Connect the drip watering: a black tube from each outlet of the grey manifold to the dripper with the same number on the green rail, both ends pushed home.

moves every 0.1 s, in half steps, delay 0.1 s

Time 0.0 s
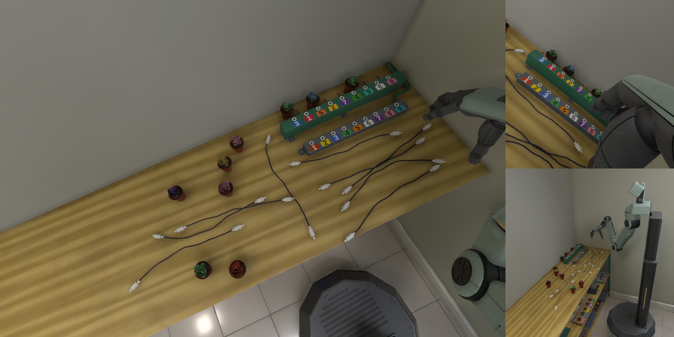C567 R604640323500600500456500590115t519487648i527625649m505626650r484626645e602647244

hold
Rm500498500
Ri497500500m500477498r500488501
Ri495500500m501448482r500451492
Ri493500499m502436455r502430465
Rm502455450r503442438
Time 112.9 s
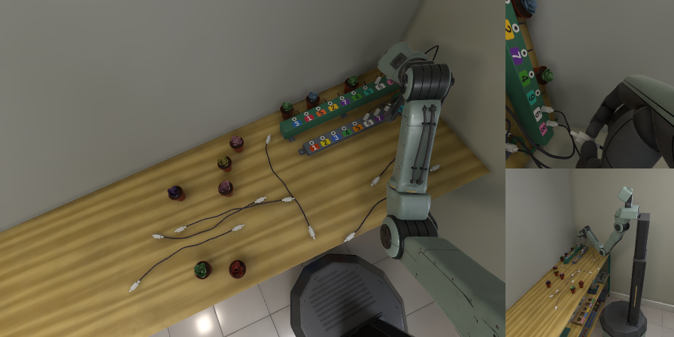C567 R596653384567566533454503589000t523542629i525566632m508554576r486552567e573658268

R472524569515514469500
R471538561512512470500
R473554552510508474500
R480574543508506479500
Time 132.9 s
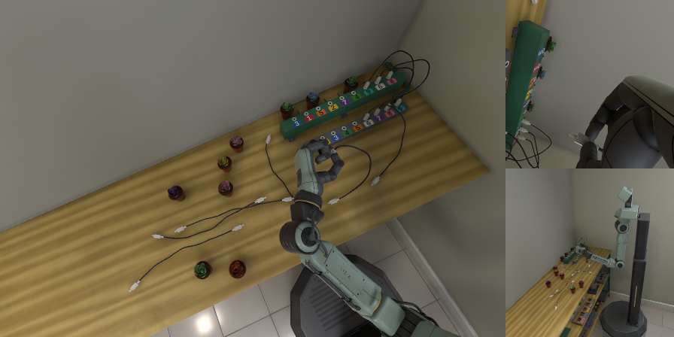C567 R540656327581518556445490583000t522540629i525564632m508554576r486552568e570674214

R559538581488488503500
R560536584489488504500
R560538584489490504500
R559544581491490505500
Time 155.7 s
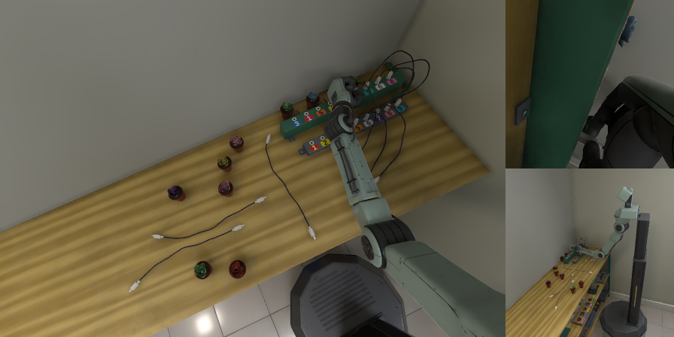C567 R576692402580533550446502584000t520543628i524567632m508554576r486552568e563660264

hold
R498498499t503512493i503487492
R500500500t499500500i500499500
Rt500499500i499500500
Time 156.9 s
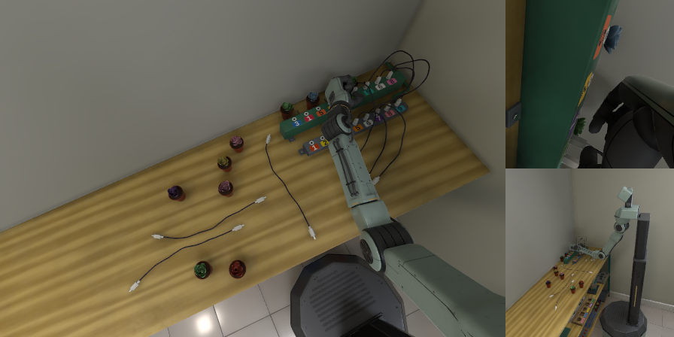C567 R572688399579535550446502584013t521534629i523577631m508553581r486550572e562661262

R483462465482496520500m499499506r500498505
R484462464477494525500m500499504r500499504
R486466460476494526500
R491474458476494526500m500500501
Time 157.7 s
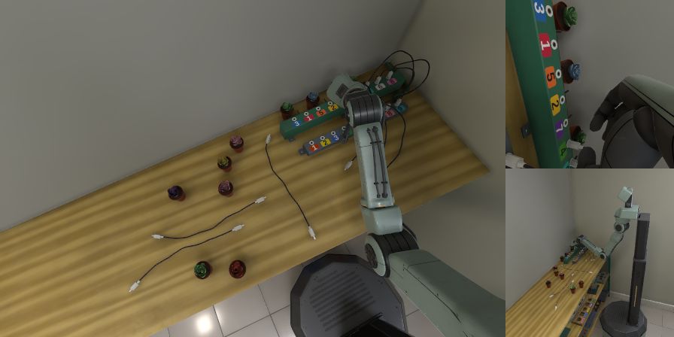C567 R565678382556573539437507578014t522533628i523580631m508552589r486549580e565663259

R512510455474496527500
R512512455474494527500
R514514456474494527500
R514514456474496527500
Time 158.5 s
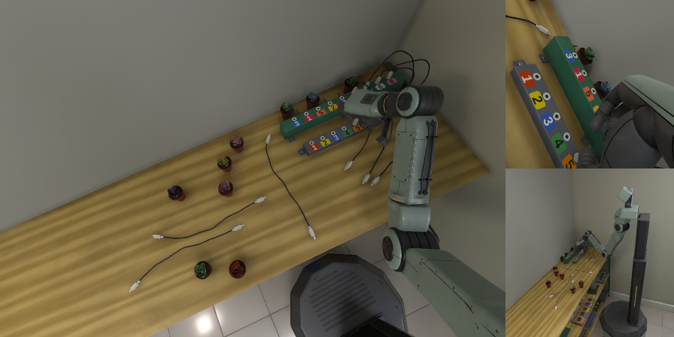C567 R567683361518598511428505569014t522533628i523580631m508552589r486549580e576662260

R510526451474494527500
R509532453476496526500
R507534457480496524500
R504532464484496519500
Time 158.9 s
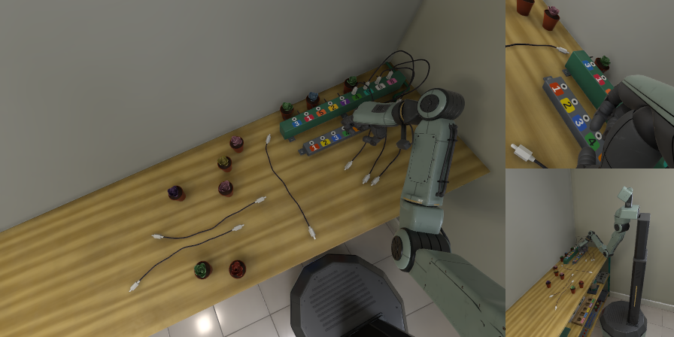C567 R568689349497600494424502565014t522533628i523580631m508552589r486549580e581663259

R502526472487498514500
R500518480489498510500
R500512487490498506500
hold
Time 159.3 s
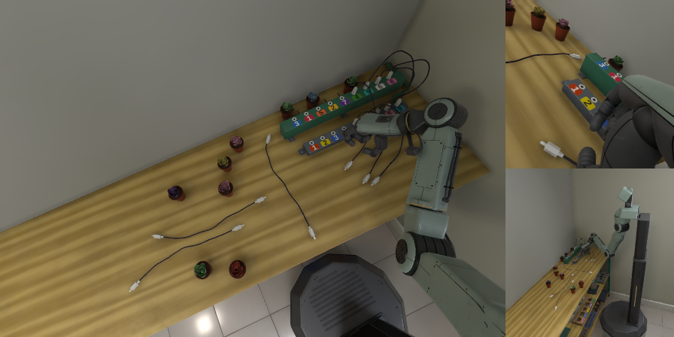C567 R568694342486598484422499563014t522533628i523580631m508552589r486549580e583664257

hold
hold
R496510494503502504500
R493518488507504508500
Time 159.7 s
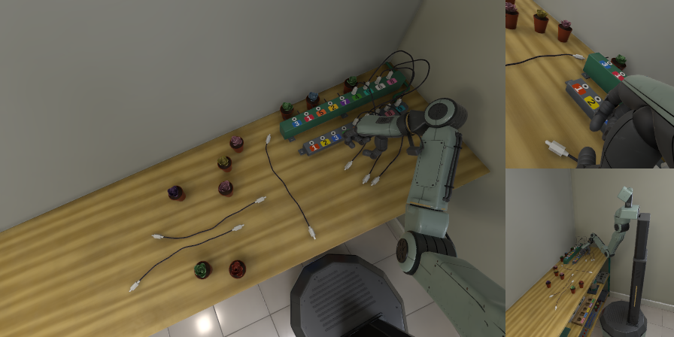C567 R568695342485597481422500563014t522533628i523580631m508552589r486549580e583663257

R490522484510504511500
R487524481511506514500
R486534478513506515500
R488540479513506515500
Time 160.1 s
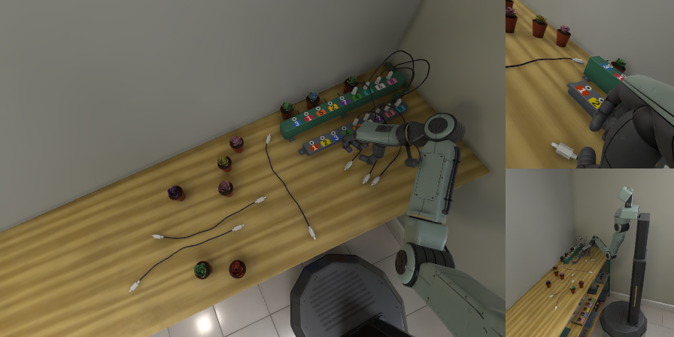C567 R566700339477597488425490565014t522533628i523580631m508552589r486549580e582667249

R491538487508506511500
R494534493t500501500i500498499
R499526497502500501500t500505500i500494499
R500520500
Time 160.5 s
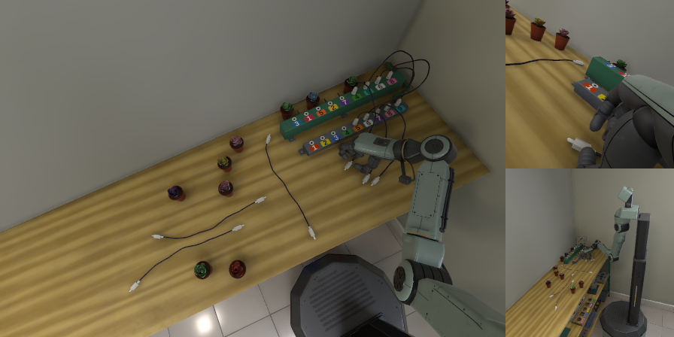C567 R563708336469595495428480567014t522533628i523580631m508552589r486549580e580670241

R500512500i501495500
Ri500496500
Rt500501500i501495500
Rt500502500i500495500
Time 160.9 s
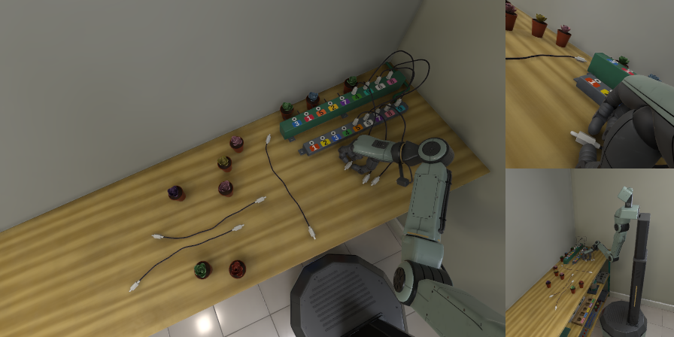C567 R563710336469595496428479566006t522538629i524573630m508552589r486549580e580670240

Rt500503500i501495500
Rt500504500i500495500
Rt500504500i500500501
Rt500502498i500497498
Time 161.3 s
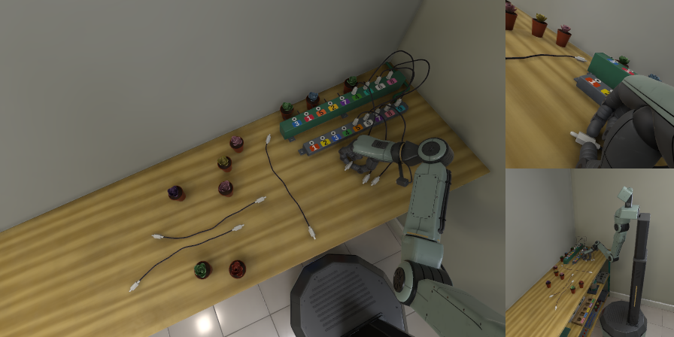C567 R563710336469595496428479566001t522540629i525568631m508552589r486549580e580670240

Rt501508495i502490494m500500497r500500497
Rt502514492i504484490m500500496r500500496
Rt502516491i503484490m500500496
Rt502518491i503483490m500500496r500500497
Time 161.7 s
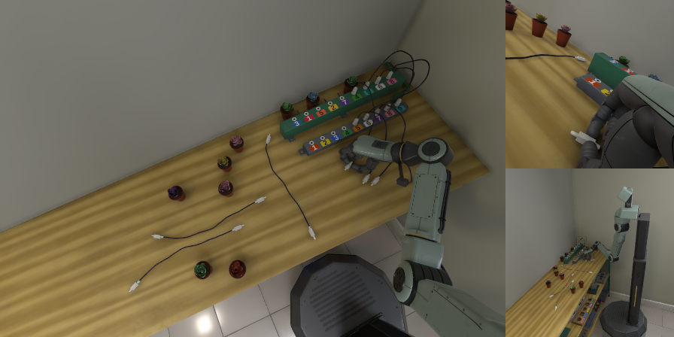C567 R563710336469595496428479566000t522541628i525567630m508552587r486549577e580670240

Rt501514494i502487493m500500496r500500497
Rt501509496i501491496m500500496r500500497
Rt501508496i501492496m500500496r500501497
Rm500500496r500501497
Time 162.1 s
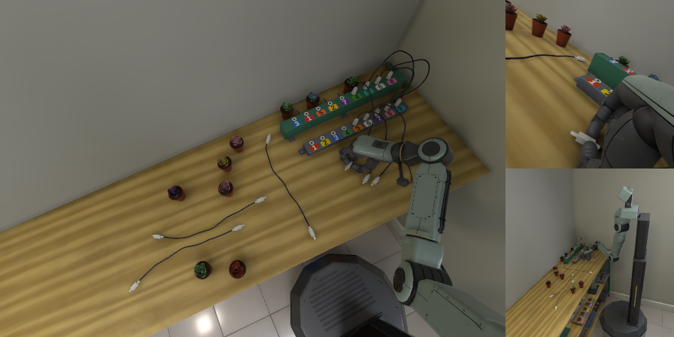C567 R563710336469595496428479566000t522541629i525566631m508553582r487549573e580670240

R500496500t501511495i501490494m500500497r500501497
R500490500m500501497r500501497
R500480500
R500472500501502498500r500501498
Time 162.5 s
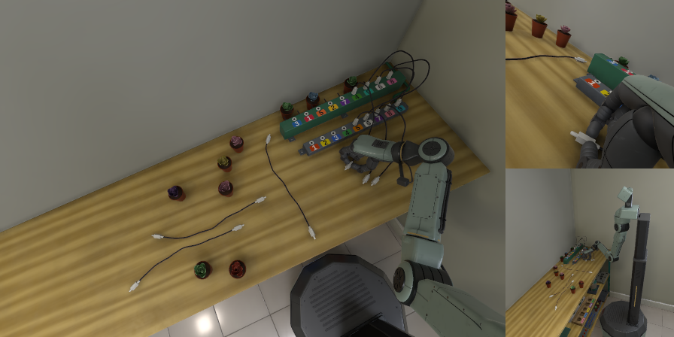C567 R563709336469595496428479566000t522541629i525566631m508553577r486550569e580670240

R499466506505502494500
R497466512511502485500
R496466518517502479500
R497468521518504475500
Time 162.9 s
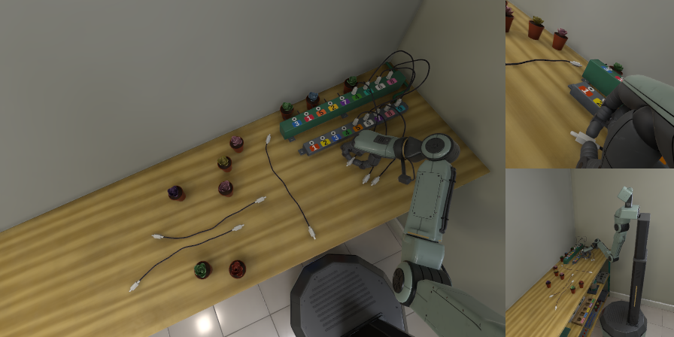C567 R563703337474597501428481567000t522541629i525566631m508554576r486551567e579670240

R498466523521504474500
R498466523522504473500
R496468522523506471500
R496468522523506471500
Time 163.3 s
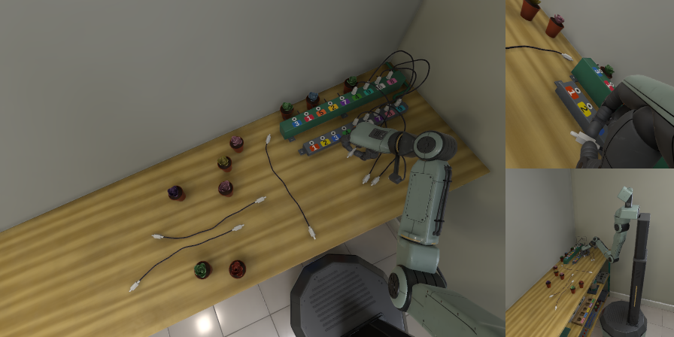C567 R564695343494599516427485566000t522541629i525566631m508554576r486551567e577671238

R496468522523504471500
R495468524523504471500
R497472525522506473500
R497476525522506473500
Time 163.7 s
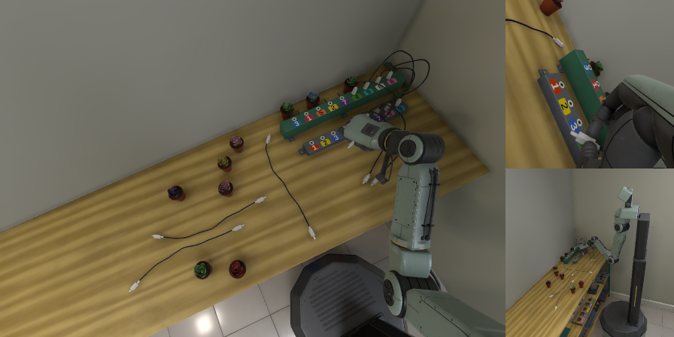C567 R564688349517593532426490567000t522541629i525566631m508554576r486551567e573671236

R497482525523504471500t502513494i503488493r500501500
R496486527523504471500
R496492527524504474500
R495498529524504474500t502515492i499486490
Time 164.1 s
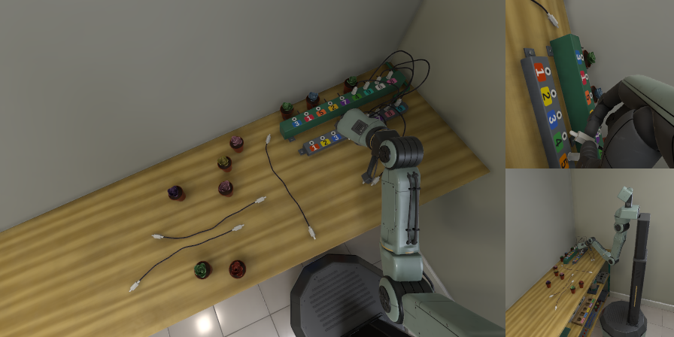C567 R564683355537581545427495569000t523542629i529566631m508554576r486552567e571672234

R497504530523504471500t503517490i499484489
R497506530523506471500t503520489i500482487
R498508528523506471500t503522487i503480486
R498508528523504471500t503524485i505478484
